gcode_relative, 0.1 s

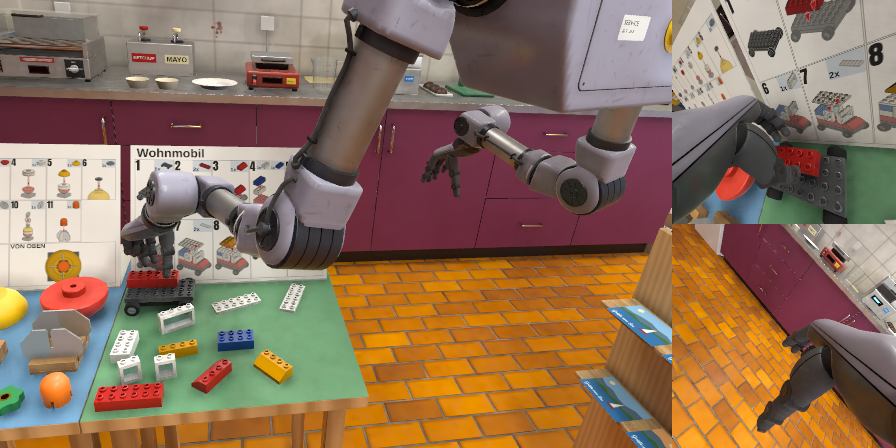R 491 -317 148, 0 0 -100, 100 0 0, 96, tips 15 -12 123, 26 105 124, 5 106 125, -16 106 122, -40 102 103. L 501 420 74, 1 -1 -100, -96 -28 0, 46, tips 15 -16 124, 23 -77 125, 5 -77 125, -11 -40 66, -27 -38 59. Base. Camera -393 584 597, 76 -49 -43, -52 -85 7

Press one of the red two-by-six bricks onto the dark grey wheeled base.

T2 G91 G1 X-1.1 Y-1.1 Z-0.4 A-0.1 B0.0 C3.9 S45.5
